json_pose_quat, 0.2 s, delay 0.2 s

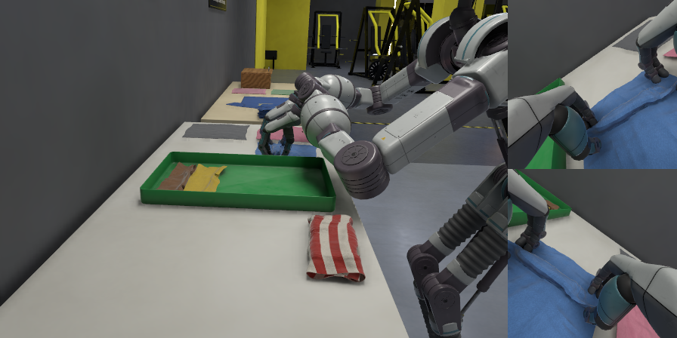R 669 -287 20, 1 0 -100, 100 7 1, 28, tips 21 33 153, 30 80 155, 6 82 154. L 663 -87 21, 1 0 -100, -100 0 -1, 24, tips 21 -34 153, 30 -78 155, 6 -79 154. Base. Camera 639 1406 465, 7 -95 -32, -100 -8 2
{"right": {"position": [0.669, -0.287, 0.020], "rotation": [0.001, 0.681, 0.732, 0.003], "gripper": 0.028, "thumb": [0.021, 0.033, 0.153], "index": [0.030, 0.080, 0.155], "middle": [0.006, 0.082, 0.154]}, "left": {"position": [0.663, -0.087, 0.021], "rotation": [0.002, -0.707, 0.707, -0.004], "gripper": 0.024, "thumb": [0.021, -0.034, 0.153], "index": [0.030, -0.078, 0.155], "middle": [0.006, -0.079, 0.154]}, "base": [0.000, 0.000, 0.000]}

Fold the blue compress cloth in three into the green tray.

{"right": {"position": [0.662, -0.289, 0.015], "rotation": [-0.001, 0.681, 0.733, -0.001], "gripper": 0.017, "thumb": [0.021, 0.038, 0.153], "index": [0.030, 0.072, 0.155], "middle": [0.006, 0.075, 0.154]}, "left": {"position": [0.656, -0.087, 0.017], "rotation": [0.001, -0.707, 0.707, -0.001], "gripper": 0.011, "thumb": [0.021, -0.039, 0.154], "index": [0.030, -0.068, 0.155], "middle": [0.006, -0.071, 0.154]}}
